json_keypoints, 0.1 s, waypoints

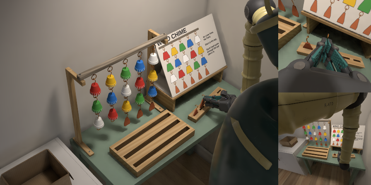R 692 -411 92, 86 26 -43, 29 -96 0, 2. Camera -308 685 1403, 63 -42 -66, -55 -83 1
{"arm": {"points": [588.5, -442.2, 143.1, 689.1, -400.2, 91.7, 695.5, -421.3, 91.8]}}

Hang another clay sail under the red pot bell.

{"arm": {"points": [590.1, -422.1, 201.0, 691.2, -381.2, 149.8, 696.9, -400.4, 149.7]}}
